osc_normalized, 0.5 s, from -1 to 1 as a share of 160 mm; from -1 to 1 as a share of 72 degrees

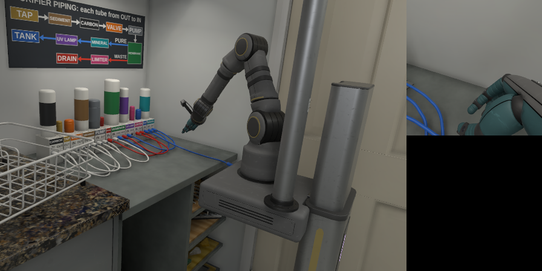R 508 -226 97, 65 6 -76, 4 -100 -5, 7, tips 13 25 104, 13 54 105, 5 36 60. Base. Camera -251 924 447, 48 -84 -26, -85 -52 9

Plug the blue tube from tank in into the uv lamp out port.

[-0.549, -0.006, -0.100, -0.032, 0.002, 0.005, 0.82, 0.000, 0.000, 0.000, 0.000, 0.000, 0.000, 0.001, 0.000, 0.006, 0.000, 0.000, 0.000]
